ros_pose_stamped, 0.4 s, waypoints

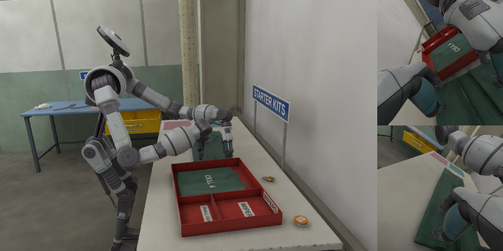R 603 -247 860, -1 2 -100, 9 100 2, 43, tips 21 26 153, 30 90 155, 6 90 154. L 770 -240 859, 0 -2 -100, -9 100 -1, 43, tips 21 -26 153, 30 -90 155, 6 -90 154. Base. Camera 495 -1812 1539, 2 96 -29, 100 -4 -4
right_pose: {position: {x: 0.6030, y: -0.2468, z: 0.8599}, orientation: {x: -0.046, y: -0.999, z: -0.010, w: 0.003}}
right_gripper: {position: 0.0434}
right_thumb: {thumb_x: 0.0213, thumb_y: 0.0264, thumb_z: 0.1531}
right_index: {index_x: 0.0297, index_y: 0.0901, index_z: 0.1547}
right_middle: {middle_x: 0.0057, middle_y: 0.0902, middle_z: 0.1544}
left_pose: {position: {x: 0.7696, y: -0.2400, z: 0.8588}, orientation: {x: 0.045, y: -0.999, z: 0.008, w: 0.001}}
left_gripper: {position: 0.0434}
left_thumb: {thumb_x: 0.0213, thumb_y: -0.0261, thumb_z: 0.1533}
left_index: {index_x: 0.0298, index_y: -0.0899, index_z: 0.1549}
left_middle: {middle_x: 0.0061, middle_y: -0.0900, middle_z: 0.1544}
base: {forward: 0.0000, left: 0.0000, turn_left: 0.000}

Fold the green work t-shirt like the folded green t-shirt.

right_pose: {position: {x: 0.6018, y: -0.2504, z: 0.8259}, orientation: {x: -0.028, y: -1.000, z: -0.010, w: 0.004}}
right_gripper: {position: 0.0435}
right_thumb: {thumb_x: 0.0215, thumb_y: 0.0262, thumb_z: 0.1531}
right_index: {index_x: 0.0297, index_y: 0.0897, index_z: 0.1546}
right_middle: {middle_x: 0.0057, middle_y: 0.0898, middle_z: 0.1543}
left_pose: {position: {x: 0.7684, y: -0.2439, z: 0.8245}, orientation: {x: 0.027, y: -1.000, z: 0.011, w: 0.001}}
left_gripper: {position: 0.0435}
left_thumb: {thumb_x: 0.0215, thumb_y: -0.0260, thumb_z: 0.1533}
left_index: {index_x: 0.0298, index_y: -0.0897, index_z: 0.1548}
left_middle: {middle_x: 0.0062, middle_y: -0.0896, middle_z: 0.1544}
base: {forward: -0.0001, left: 0.0000, turn_left: 0.000}
